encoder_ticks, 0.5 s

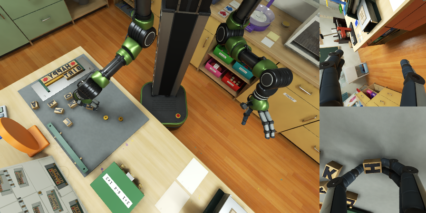R joints 42 -6 86 -39 -62 -108, 313 -508 30, 0 0 -100, 18 98 0, 36, tips 0 -27 145, 12 26 146, -12 26 146. L joints 10 -12 124 0 -100 -1, 495 295 251, 77 14 -62, -61 -9 -78, 126, tips 0 75 145, 12 -74 147, -12 -74 147. Torso joints 765. Base. Camera 679 -203 869, -41 10 -91, 2 99 10
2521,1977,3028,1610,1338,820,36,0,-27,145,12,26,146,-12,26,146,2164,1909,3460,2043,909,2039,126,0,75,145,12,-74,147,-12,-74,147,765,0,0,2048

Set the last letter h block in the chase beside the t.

2522,1968,3071,1621,1312,796,20,0,-17,142,12,18,145,-12,18,145,2164,1908,3460,2044,909,2038,126,0,75,145,12,-74,147,-12,-74,147,766,0,0,2048
